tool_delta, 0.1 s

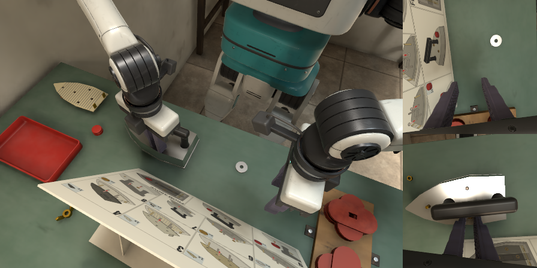R -88 527 286, 2 100 3, 78 0 -62, 15. L 167 466 142, -1 100 0, 40 0 92, 46. Base. Camera 580, 3 86 52, 100 -4 0

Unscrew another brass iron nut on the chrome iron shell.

R500498499498501522492 L500500500 B500500500
